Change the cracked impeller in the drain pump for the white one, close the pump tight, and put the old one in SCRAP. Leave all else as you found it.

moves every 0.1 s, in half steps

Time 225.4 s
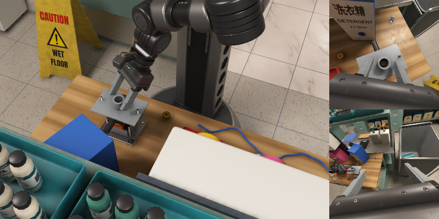C552 R385640491489558419401501514110e384611608 L463715419453583470446500584056e531623401

L499524498
L500512500
hold
L500500500
L500500500500500500460
L501500502500500500460
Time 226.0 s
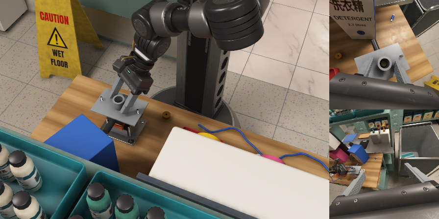C552 R385640492489558419401501514110e384611608 L463717419453583470446500584049e531626401

L501500502500500500460
L500500500500500500460
L500500500500500500490
L500500500500500500490
L500500500500500500490
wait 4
L502488499
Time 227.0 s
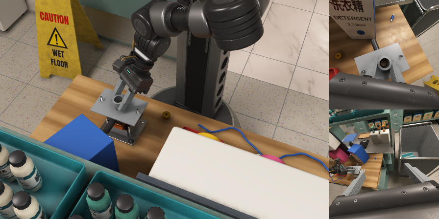C552 R385640492489558419401501514110e384611608 L463717419453583470446500584033e531626401

L502476499e499472506
L500464500
L500460503
L492452509
L479450522
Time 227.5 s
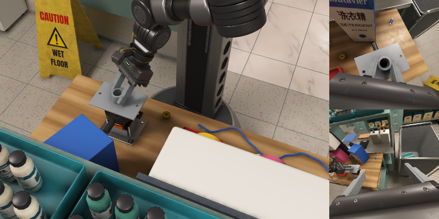C552 R385640492489558419401501514110e384611608 L462709420453583470446500584033e531618402

L452460549500504500500
L428474573499510498500
L410484589499514498500e405484563
L407492592500516500500e410494564
L416506585501516502500
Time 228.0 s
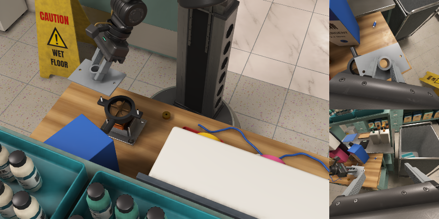C552 R384640492489558419401501514110e384611608 L445702437451583473453501588033e512612415

L432526569501514502500
L455560546500514500500
L474592526500514500500
L489616512501514502500e487596490
L498624504501514502500e496600485
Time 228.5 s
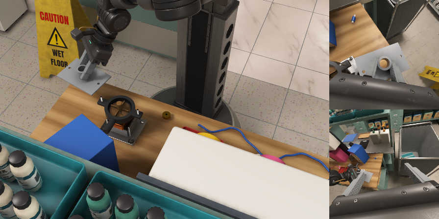C552 R384640492489558419401501514110e384611608 L434719448449583480464500593033e502627420

L503614500500512503500
L504596499
L503570498500502500500
L503550500
L502526499
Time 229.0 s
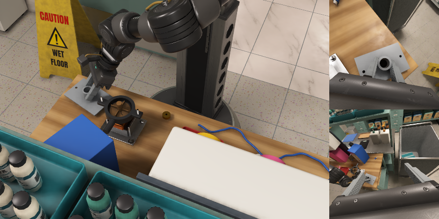C552 R385640492489558419401501514110e384611608 L434741448447583483469500595033e502645419

hold
L502500499
hold
hold
L500500500500500500523
hold
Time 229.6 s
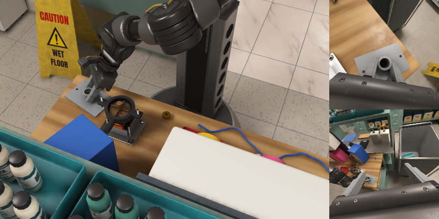C552 R385640492489558419401501514110e384611608 L434742448447583483469500595033e502646419

hold
hold
hold
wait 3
L500478500
L502452499
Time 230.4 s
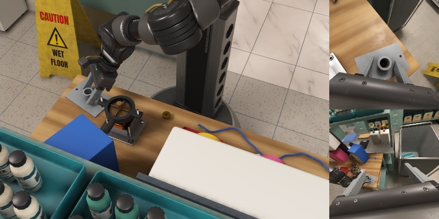C552 R385640492489558419401501514110e384611608 L434741448447583483469500595056e502646419

L506420495500498500500e505430496
L517404489500494500480
L533394477500488500500
L550400463500482497500
L566416448500480497500
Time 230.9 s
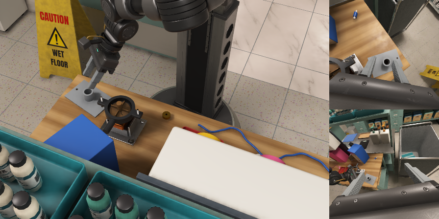C552 R384640492489558419401501514110e384611608 L440718444449583479462500593039e506626416

L581434438500480497500e560428470
L590454433502480499500
L592468432502482499500
L586480434502484499500
L572494445500488497500
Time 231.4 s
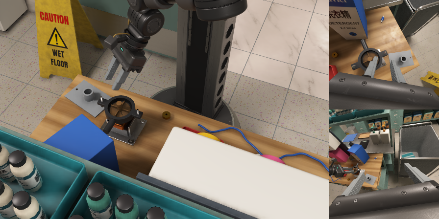C552 R385640492489558419401501514110e384611608 L461707428453584472448499586036e525614407

L551508462
L531520478
L514518489
hold
hold
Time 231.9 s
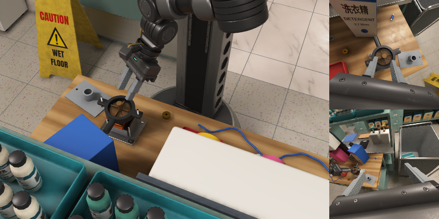C552 R385640492489558419401501514110e384611608 L468709422455584471446500584036e532617402

hold
L487514493e493510501
L473528486e490524497
L472538484e489536496
L480538488e493536495
